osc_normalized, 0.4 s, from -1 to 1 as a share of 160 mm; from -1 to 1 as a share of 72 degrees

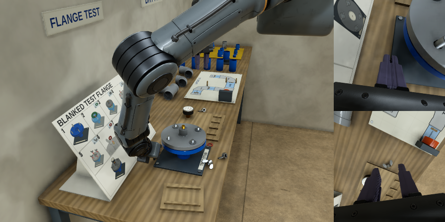R 336 -398 214, 0 0 -100, -81 -58 0, 35. L 394 135 44, 0 -72 -70, -100 0 0, 2. Base. Camera 74 893 636, 29 -84 -45, -95 -32 -3

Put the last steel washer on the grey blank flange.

[0.000, 0.000, 0.000, 0.000, 0.000, 0.000, 0.25, -0.036, 0.109, 0.018, -0.012, -0.123, -0.001, 1.00, 0.000, 0.000, 0.000]
